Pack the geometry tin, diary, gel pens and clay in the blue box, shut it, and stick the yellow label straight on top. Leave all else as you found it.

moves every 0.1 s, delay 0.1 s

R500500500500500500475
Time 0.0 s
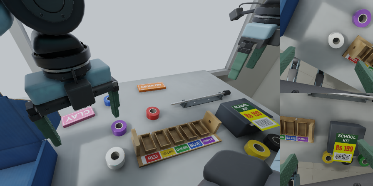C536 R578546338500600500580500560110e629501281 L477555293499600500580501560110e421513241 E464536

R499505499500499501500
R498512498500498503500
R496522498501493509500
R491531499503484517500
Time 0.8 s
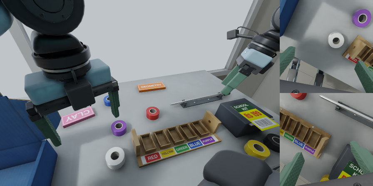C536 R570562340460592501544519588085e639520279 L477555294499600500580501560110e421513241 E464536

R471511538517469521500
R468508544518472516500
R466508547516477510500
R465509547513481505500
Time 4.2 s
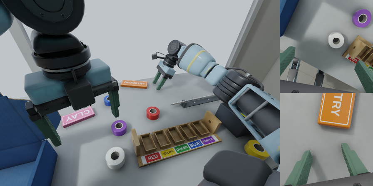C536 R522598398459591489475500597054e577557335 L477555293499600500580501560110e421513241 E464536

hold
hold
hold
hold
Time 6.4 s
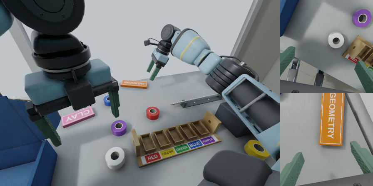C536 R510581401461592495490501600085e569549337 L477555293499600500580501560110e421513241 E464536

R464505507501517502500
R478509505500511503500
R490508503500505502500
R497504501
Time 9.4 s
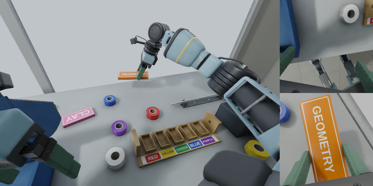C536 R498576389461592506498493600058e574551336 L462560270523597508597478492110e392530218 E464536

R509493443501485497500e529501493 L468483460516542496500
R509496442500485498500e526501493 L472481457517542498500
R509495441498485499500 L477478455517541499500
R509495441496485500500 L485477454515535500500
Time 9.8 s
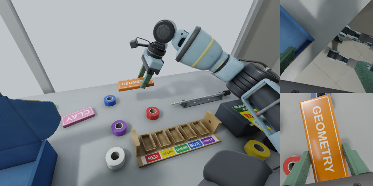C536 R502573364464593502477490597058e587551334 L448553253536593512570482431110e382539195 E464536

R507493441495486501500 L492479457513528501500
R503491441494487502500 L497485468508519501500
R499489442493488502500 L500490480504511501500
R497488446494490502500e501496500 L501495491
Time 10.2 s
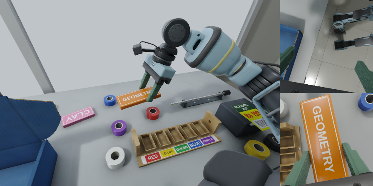C536 R506570338464593489457495590058e594551331 L444545235540591514535499406110e380541181 E464536

R495488451495493502500e498494501 L500498497500501500500
R495490464497496501500
R496494478498497501500
R498497490
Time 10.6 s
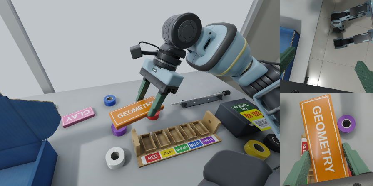C536 R505565318464591479448499585058e594550332 L444544232540591513531500405110e380541179 E464536

hold
hold
hold
R500500500 B500501499
B500504497
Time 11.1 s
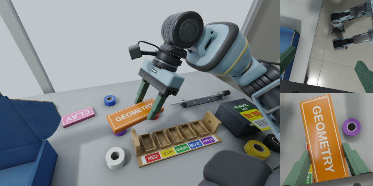C536 R504565315464591477447500585058e593550332 L444544232540591513531500405110e380541179 E464536

L500500500 B500509494
B501515491
B501520489
B501523486
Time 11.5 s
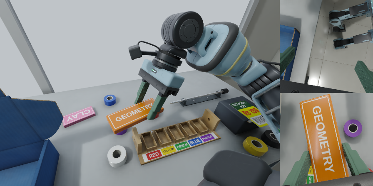C536 R504565315464591477447500584058e593550333 L444543232540591513531500405110e381541179 E464536

B502527483
B502530481
B502532480
B502534479
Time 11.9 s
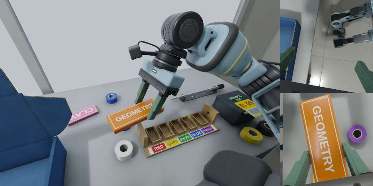C536 R504565315464591477447500585058e594550333 L444544232540591513531500405110e382540179 E464536

B502536478
B503536478
B503536478
B502535478
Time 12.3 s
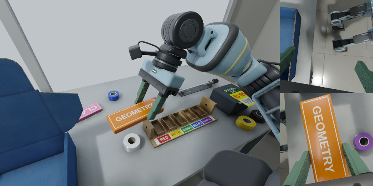C536 R504565315464591478447500585058e594550334 L444544232540591513531500405110e382541179 E464536

B502534478
B502532480
B502529482
B502525484
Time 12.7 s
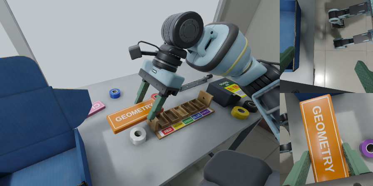C536 R504565315464591478447500585058e594550333 L444544232540591513531500405110e382541179 E464536

B501521487
B501517489
B501513492
B500509495
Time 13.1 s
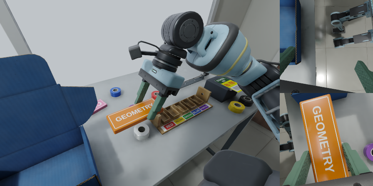C536 R504565315464591478447500585058e593550333 L444544232540591513531500405110e381541179 E464536

hold
hold
hold
hold
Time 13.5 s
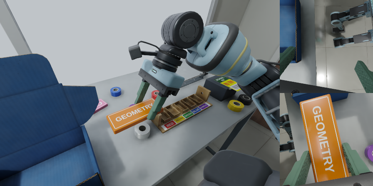C536 R504565315464591477447500585058e593550332 L444543232540591513531500405110e380541179 E464536

hold
hold
hold
R493502496
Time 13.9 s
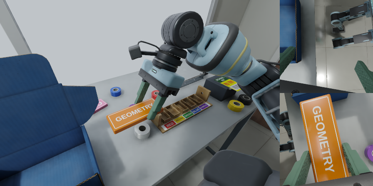C536 R504565315464591477447500585058e593550332 L444544232540591513531500405110e380541179 E464536

R484504490
R471506481501500499500
R461506472502500499500
R456503464502500500500
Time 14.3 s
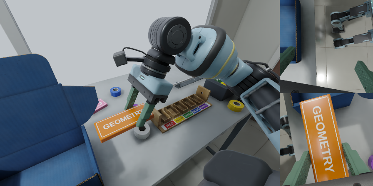C536 R495567309465591478447500585058e585551334 L444543232540591513531500405110e380541179 E464536

R454498461502500500500e441492507
R453496460e438488502
R452498463e440490497
R449505469499500501500
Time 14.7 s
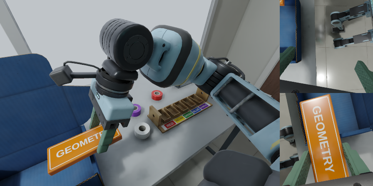C536 R475566291466592481446498584058e559548337 L444543232540591513531500405110e380541179 E464536

R447512477498500501500
R453521489497500501500
R463529499
R479535503499501502500
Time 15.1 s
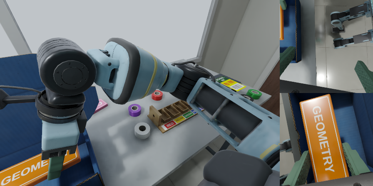C536 R454573282466591478446500584058e537549332 L444544232540591513531500405110e380540179 E464536

R492538502
R499540502
R501538502
R501529501e507513500
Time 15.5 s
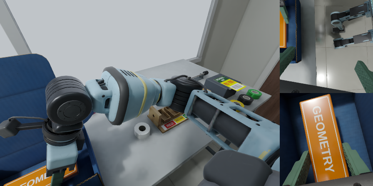C536 R450590283464591478447500585058e535559331 L444543232540591513531500405110e380541179 E464536

R501518501
R500508501
R500502500500500499515
hold
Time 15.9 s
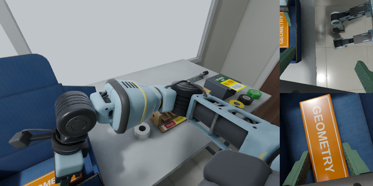C536 R450597283464591478447500585058e537564331 L444543232540591513531500405110e380541179 E464536

R500500500500500500500
hold
hold
hold
R500491500
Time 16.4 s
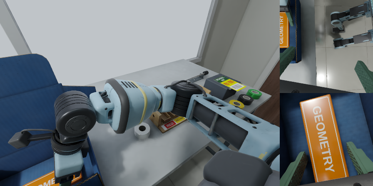C536 R450597283464591478447500585073e537563331 L444543232540591513531500405110e380541179 E464536

R501481500500500500510
R503465501
R507453502501500501500
R517448505502499502500
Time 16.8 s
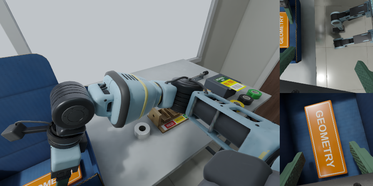C536 R451588283464591478447500585083e536559331 L444543232540591513531500405110e380541179 E464536

R528450510503498503500
R538457515504498503500e534476510
R544466520505497503500e545481510
R548475525505496503500
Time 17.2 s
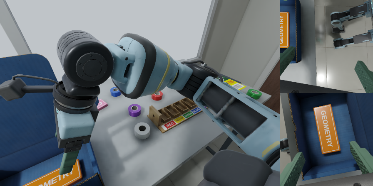C536 R462567288461590481445493584083e545548335 L444544232540591513531500405110e380541179 E464536

R549483531504496503500
R545491538503496502500
R538498545503495501500
R524504552502494500500
